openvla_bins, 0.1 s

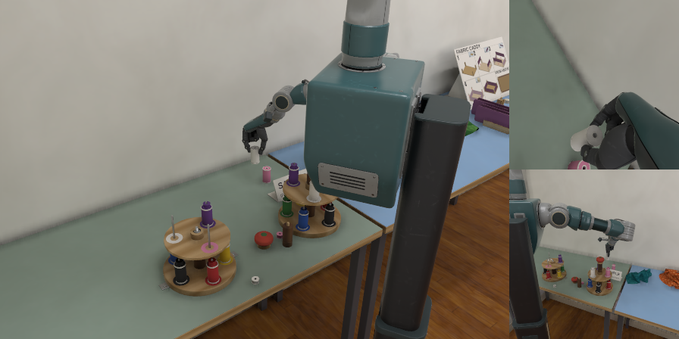R 0 -67 1602, 1 87 49, -91 -20 37, 14, tips 15 26 124, 16 66 126, 7 44 64, -10 41 57, -22 41 52. Base. Camera 885, -1 -87 -50

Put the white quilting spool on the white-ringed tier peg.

114 130 115 128 127 128 1 128 128 128 128 128 128 128 129 127 127 129 127 128 129 127 128 128 128
